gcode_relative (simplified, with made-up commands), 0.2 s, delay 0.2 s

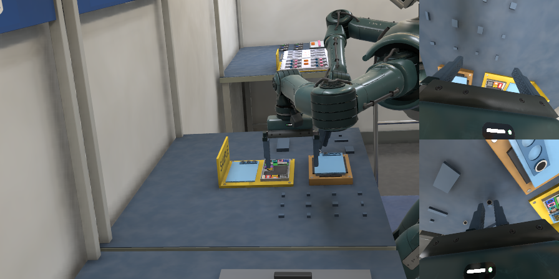R 341 -53 35, 30 -7 -95, 21 98 0, 21. L 299 299 97, 0 0 -100, 94 35 0, 110. Base. Camera -234 1605 592, 49 -83 -29, -87 -48 -9

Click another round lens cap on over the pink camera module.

T1 G91 G1 X-0.9 Y1.0 Z-8.4
